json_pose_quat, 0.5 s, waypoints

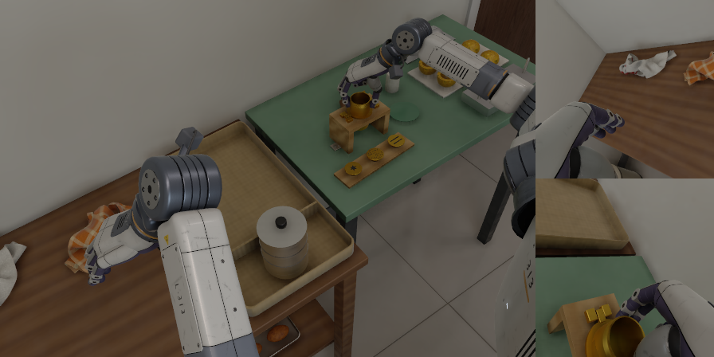R 327 -708 118, 1 0 -100, 98 -18 1, 45, tips 15 17 124, 24 76 125, 6 77 125, -11 43 56, -22 42 51. L 639 -58 370, 0 0 -100, -100 0 0, 96, tips 15 12 123, 21 -106 124, 4 -106 125, -13 -107 122, -28 -104 102. Base. Camera 355 284 965, 16 -64 -75, -99 -13 -10
{"right": {"position": [0.327, -0.708, 0.118], "rotation": [0.002, 0.767, 0.642, 0.003], "gripper": 0.045, "thumb": [0.015, 0.017, 0.124], "index": [0.024, 0.076, 0.125], "middle": [0.006, 0.077, 0.125], "ring": [-0.011, 0.043, 0.056], "little": [-0.022, 0.042, 0.051]}, "left": {"position": [0.639, -0.058, 0.370], "rotation": [0.000, 0.707, -0.707, 0.000], "gripper": 0.096, "thumb": [0.015, 0.012, 0.123], "index": [0.021, -0.106, 0.124], "middle": [0.004, -0.106, 0.125], "ring": [-0.013, -0.107, 0.122], "little": [-0.028, -0.104, 0.102]}, "base": [0.000, 0.000, 0.000]}

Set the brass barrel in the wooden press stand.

{"right": {"position": [0.327, -0.708, 0.114], "rotation": [0.002, 0.760, 0.650, 0.003], "gripper": 0.052, "thumb": [0.015, 0.012, 0.124], "index": [0.024, 0.080, 0.125], "middle": [0.006, 0.081, 0.125], "ring": [-0.011, 0.043, 0.055], "little": [-0.022, 0.041, 0.051]}, "left": {"position": [0.639, -0.057, 0.370]}}
